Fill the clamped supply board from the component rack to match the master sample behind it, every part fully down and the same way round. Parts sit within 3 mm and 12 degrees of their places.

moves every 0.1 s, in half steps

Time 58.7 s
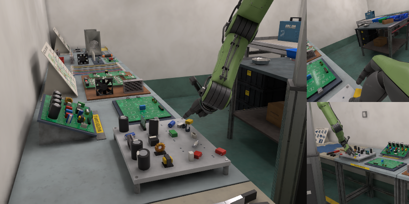C519 R534593486444569545563501577020t515522624i515571626m506544574r490540566e576520492

R502506504
R504510505500502500500
R502510507
R504510505500502500500
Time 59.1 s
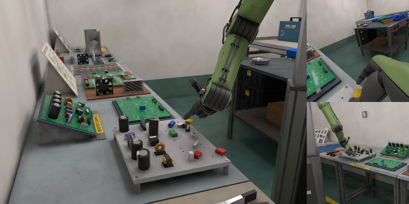C519 R535594487444569546564500577020t515522624i515571626m506544574r490540566e577520491

R504510505
R505510504
R505508504500502500500
R505508504
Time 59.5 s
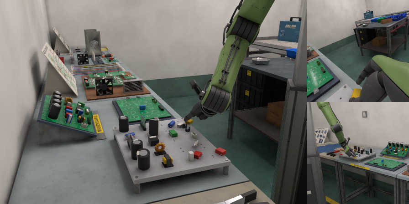C519 R536596489445569547565500576020t515522624i515571626m506544574r490540566e577521491

R502508504
R500508503
R500508500498500499500
R501510498
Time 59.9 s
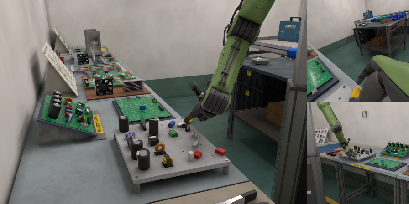C519 R536598489445569547565500576020t515522624i515571626m506544574r490540566e577521490

R501512498498500499500
R501510498
R500508500500500497500
R500506500
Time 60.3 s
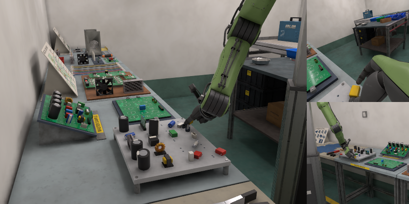C519 R536600489446570546565500576020t515522624i515571626m506544574r490540566e577521489

R500504500
hold
hold
Rt499505500i500494500
hold
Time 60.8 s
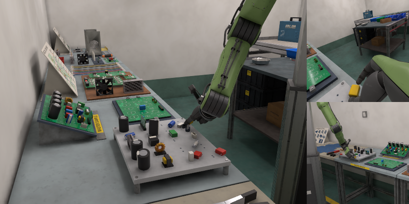C519 R536601489446571546565500576019t516523624i515570626m506544574r490540566e577521488

Ri500494500
R502500501500500500500t498505500i500494500
Ri500496500
Rt499506498i501493498r500500499
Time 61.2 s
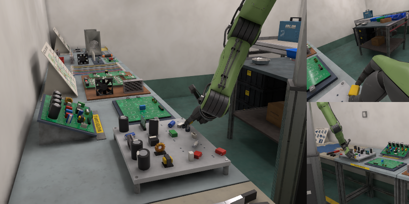C519 R536600489446571546565500576014t517526625i515565626m506544574r490540566e578521488

Rt499514496i502486495m500500497r500500497
Rt500518495i503483494
Rt500512497i502490497m500500497r500500497
Rt499509498i501493498m500500497r500500497
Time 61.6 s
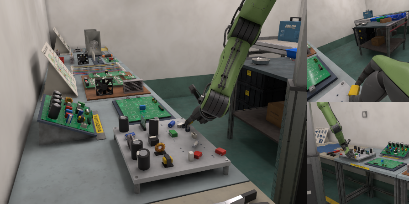C519 R536601489446571546565500576012t517526624i516563625m506544571r490540563e578521488

Rm500500497
Rm500500497r500500497
Rm500500497r500500497
R500492500502500501500
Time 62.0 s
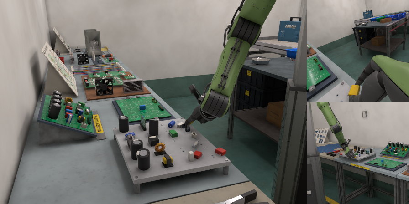C519 R536601489446571546565500576013t517526624i515564625m506544568r490540559e578521488

R500476500503500502500m500500497r500501497
R500454500504498505500
R504432501502494507500t501509498m500500497
R505422504499490512500t501510497i501491497m500501498r500501499
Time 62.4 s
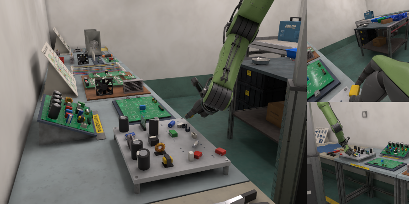C519 R536592489443568546564501577013t515527624i515564625m507544565r490541557e578519494

R501426506492486514500t502512497i502489497m500501498r500502499
R496434505485484519500t502514496i502486496
R490436500483488522500t502515496i503484495
R486440495483494525500t502517495i503483494
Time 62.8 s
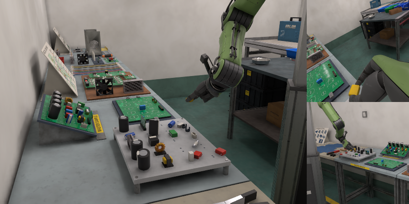C519 R536577489431564534555516582012t517527624i515564625m507545563r490543556e576511508

R482446491485500529500t501519494i503481493
R476452489485504529500
R473458489485506529500i503482494
R472464491485508529500
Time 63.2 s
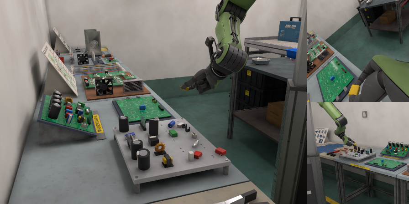C519 R531567486419552529551536578012t517527624i515564625m507545563r490543556e572506513

R470466490487510530500t500514496i502487496
R470470487487512528500t500508498i501492498
R471474488487512528500
R471476488487512528500
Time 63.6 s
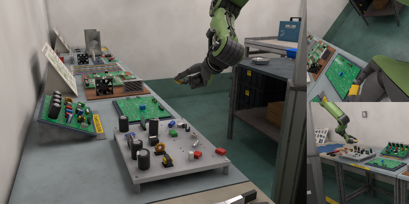C519 R524560484412537531547553570013t516527624i515564625m507545563r490543556e566503513

R471478488487512528500
R470478487487514528500
R471480485487516528500
R471482485486516525500
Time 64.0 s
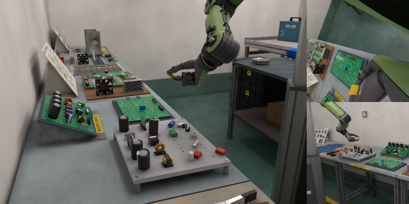C519 R518555482410523537542569559013t516527624i515564625m507545563r490543556e562502510

R470486487486516525500
R468486486486516525500
R468488486486518525500
R468490486487518523500
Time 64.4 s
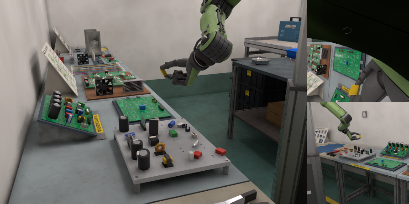C519 R512552479412511547535581547013t516527624i515564625m507545563r490543556e558502506

R468490486485516524500
R468492486483514525500
R470494487482512524500
R470496487480510523500
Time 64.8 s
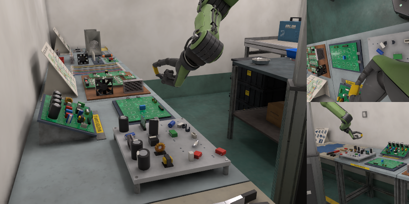C519 R505550477417502555525591533013t516527624i515564625m507545563r490543556e554501503

R470496487477508523500
R470496487477506523500
R471498488476506522500
R471500488476508522500
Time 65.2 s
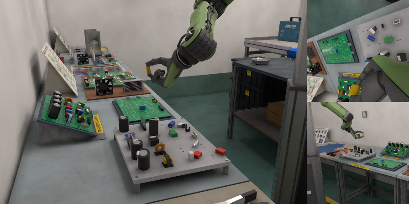C519 R499549474420498560510598517013t516527624i515564625m507545563r490543556e551499502

R471498485476508522500
R471496485475506519500
R469498484475506519500t502508499
R468500486474506521500
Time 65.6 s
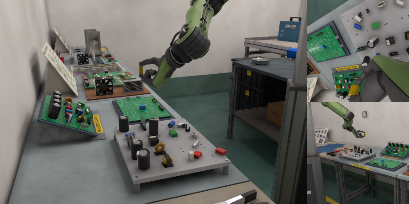C519 R492549472424498565496600499013t517527624i515564625m507545563r490543556e548497501

R468500486473506519500
R470500487474506518500
R470498487474506518500
R470498487472506517500t500509498
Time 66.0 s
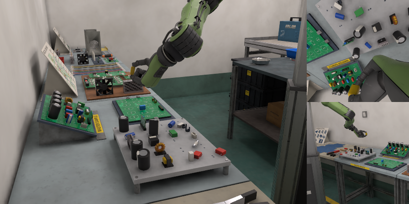C519 R486549469427500569482596480013t518527625i515564625m507545563r490543556e545494500

R471498488472506517500
R473498489472506517500
R471498488471506515500
R467498487471506515500
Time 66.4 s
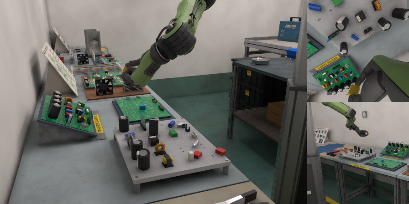C519 R480548467430506572469588463013t518527625i515564625m507545563r490543556e542491500

R468498486469506514500
R469498484470504513500
R469498484470504513500
R470498487469504511500
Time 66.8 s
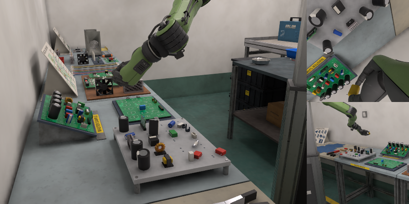C519 R473548464432515572460574446013t518527625i515564625m507545563r490543556e540487500

R468496489469504511500
R470498490470504510500
R470496490468504509500t499509498
R470496490468504509500
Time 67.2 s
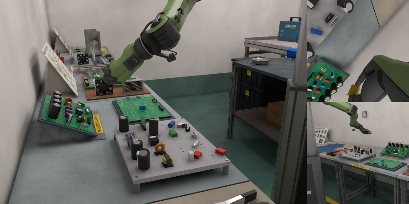C519 R466548461433526570453557433013t518527625i515564625m507545563r490543556e537483500

R468494489468504506500
R467496490468504506500
R467496490466502505500
R467496490468502503500
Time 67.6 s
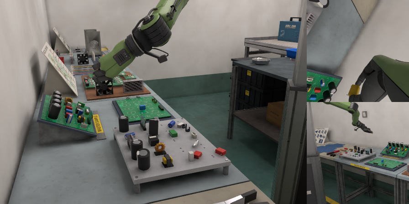C519 R460548459434539564449538423013t517527625i515564625m507545563r490543556e534478500

R466496489466504502500
R464496491467504500500
R466496489467504500500
R472496491473502499500
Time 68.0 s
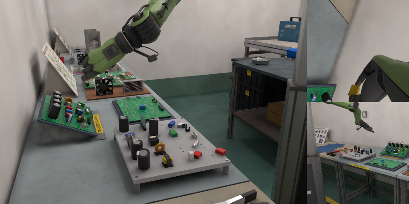C519 R452548456435553555446519418013t517527625i515564625m507545563r490543556e533475499

R485498494486502499500
R497498498
R501498498500500500500
hold
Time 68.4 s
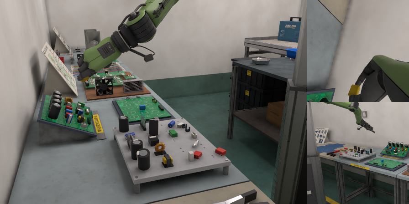C519 R451548456436557552445514417013t517527625i515564625m507545563r490543556e532474499

R494498498493500500500
R479494494481502498500
R469492491474502498500
R470494490472502497500
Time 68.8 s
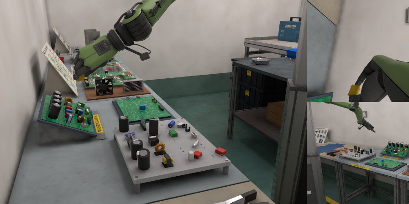C519 R447547454437563546445505417013t517527625i515564625m507545563r490543556e532473498

R476496492477502497500
R483496492484502498500
R489498494490502500500
R494498498
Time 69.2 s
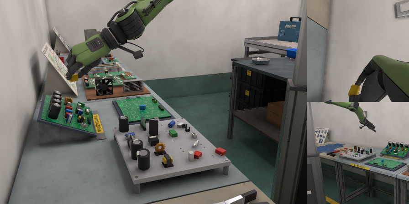C519 R443547453439569538443496418013t517527625i515564625m507545563r490543556e531474497

hold
hold
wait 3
R501500498
hold
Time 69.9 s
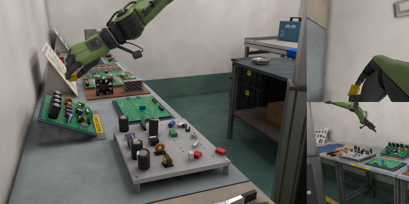C519 R443547453439569538443495418013t517527625i515564625m507545563r490543556e531474497

hold
hold
B500500498
B500500489
B500500476
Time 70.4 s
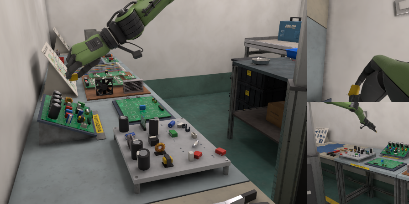C519 R443547456440569539442495419013t517527625i515564625m507545563r490543556e532475498

R500498503 B500500462
R501498506 B500500450
B500500439
R501500503 B500500431
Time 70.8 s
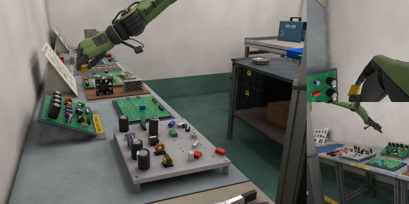C519 R444547488446569548430495429013t517527625i515564625m507545563r490543556e537474514

B500500425
B500500422
R502498501500500500500 B500500421
B500500422
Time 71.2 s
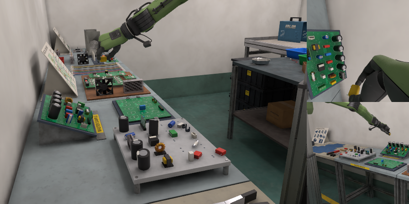C519 R454547534459570559416495446013t517527625i515564625m507545563r490543556e551474538

B500500426
B500500433
B500500442
B500500452
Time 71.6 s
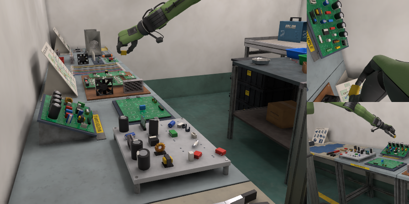C519 R471547569470570565407495463013t517527625i515564625m507545563r490543556e567474556

R498500496 B500500465
B500500479
R498500496
R498498496
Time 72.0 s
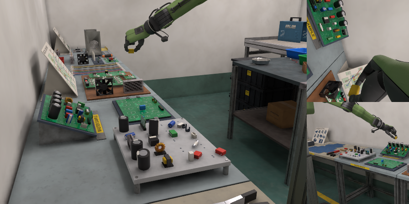C519 R476547579474570567405495468013t517527625i515564625m507545563r490543556e574474561

hold
hold
hold
hold
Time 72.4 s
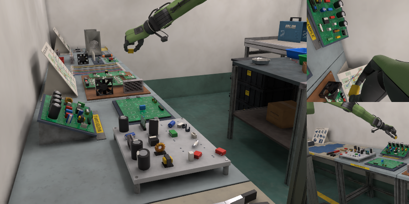C519 R476547578474569567406495468013t517527625i515564625m507545563r490543556e574474561

R500502500t501509497i500492498
R500510498e500510500
R500520498e500520500
R500532500e500530502
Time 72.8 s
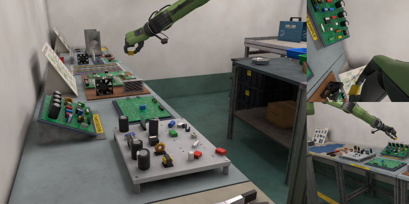C519 R476550578474569567406495468012t517528624i515565625m507545563r490543556e574477561

R500540502e500540500
R500550500e502552496
R500550500e502556496
R500550498e502554496
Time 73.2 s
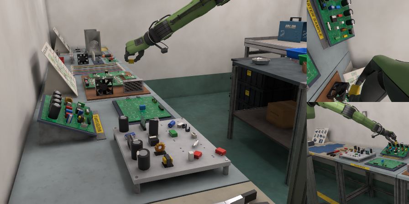C519 R476560578474570567405495468012t517528624i515565625m507545563r490543556e574487560

R500544498e500546498
R500542500e500544500
R500540500e500538502
R500544500e500544500
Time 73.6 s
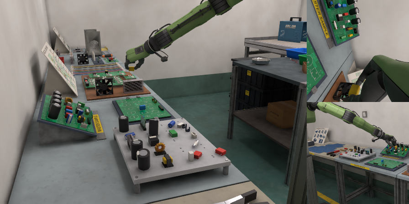C519 R476569578474570567406495468012t517528624i515565625m507545563r490543556e574496560

R500542500e500542502
R500544500e500544500
R500544498e500544500
R502546498e500544500
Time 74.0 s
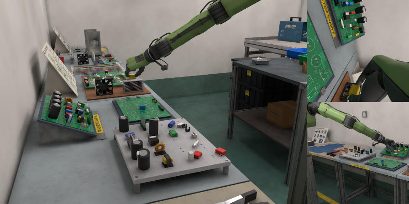C519 R476579578474570567406495468012t517528624i515565625m507545563r490543556e574506560

R500544498e500542502
R500546500e500546500
R500546500e500548500
R500546500t499508499i501491498e500548498
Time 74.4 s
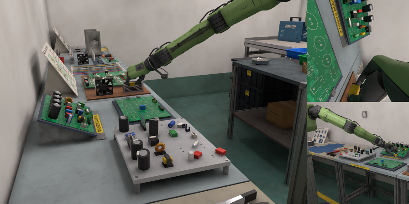C519 R476588578474569567406495468012t517528624i515565625m507545563r490543556e574515560

R500540500e500542500
R502538500e500538502
R500540500e500538500
R500542498e500540502
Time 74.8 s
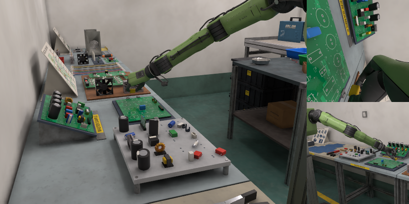C519 R476597578474570567406495468013t516527624i515565626m507545563r490543556e574524560

R500536498e498532504
R500524500e496520506
R500514500
hold
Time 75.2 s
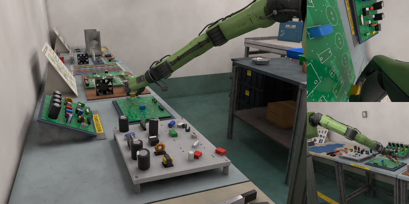C519 R476602578474569567406495468013t516527624i515565626m507545563r490543556e574529561

hold
hold
hold
R502502502
R504504506502500498500
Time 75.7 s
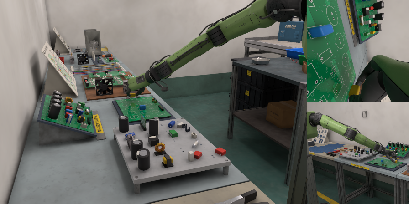C519 R476602578474569567406495468013t516527624i515565626m507545563r490543556e574530561

R508508508504500498500
R508510508506502496500
R508510508
R506508508504500498500
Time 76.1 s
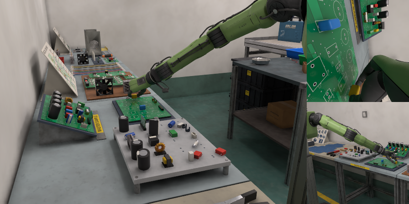C519 R478604580476568569405499468013t516527624i515565626m507545563r490543556e575531560

R504504508504500498500
R502502504
R502500502
hold
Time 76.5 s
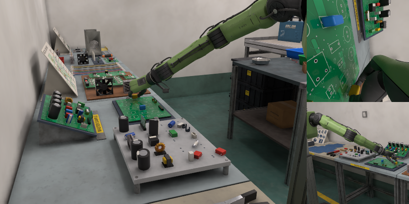C519 R478604581476567570405500468013t516527624i515565626m507545563r490543556e575532560

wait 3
R500500500
hold
R502500500
hold
hold
R500500500t501509498
hold
R500498500
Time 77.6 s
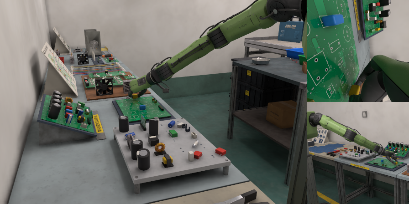C519 R478604581476567570405500468013t517527624i515565626m507545563r490543556e575532560

R498498498498500502500
hold
hold
R500502500
